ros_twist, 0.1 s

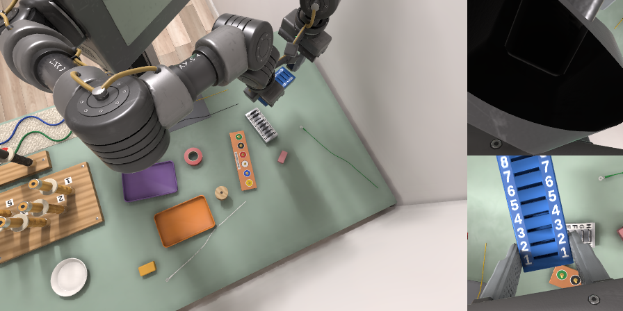R 506 4 170, 7 32 -94, 98 -22 0, 52. L 528 97 226, -1 0 -100, -97 23 1, 23. Base. Camera 601 -348 767, -11 25 -96, 84 54 4

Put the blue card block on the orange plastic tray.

right_twist: {linear: {x: 0.000, y: 0.000, z: 0.000}, angular: {x: 0.00, y: 0.00, z: 0.00}}
right_gripper: {position: 0.042}
left_twist: {linear: {x: -0.007, y: -0.008, z: -0.056}, angular: {x: -0.04, y: -0.01, z: 0.00}}
left_gripper: {position: 0.000}
cmd_vel: {linear: {x: 0.000, y: 0.000}, angular: {z: 0.00}}
